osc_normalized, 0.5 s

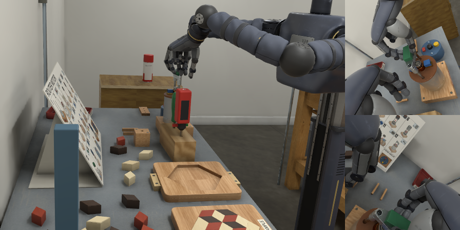R 517 -184 243, -1 0 -100, 98 -22 -1, 18, tips 16 29 124, 24 62 125, 6 62 125, -10 43 56, -22 42 51. L 541 -52 258, 0 0 -100, -15 99 0, 29, tips 15 -25 125, 24 -69 126, 6 -69 126, -10 -40 66, -21 -39 60. Base. Camera 1147 1190 509, -40 -87 -28, -92 39 7

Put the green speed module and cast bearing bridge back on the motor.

[0.013, -0.002, -0.034, 0.000, 0.000, 0.000, 0.94, 0.000, 0.000, 0.000, 0.000, 0.000, 0.000, 0.000, 0.000, 0.000, 0.000, 0.000, 0.000, 0.000, 0.000, 0.000, 0.000, 0.000, 0.000, 0.000, 0.000, 0.000, 0.39, 0.000, 0.000, 0.000, 0.000, 0.000, 0.000, 0.000, 0.000, 0.000, 0.000, 0.000, 0.000, 0.000, 0.000, 0.000, 0.000, 0.000, 0.000]
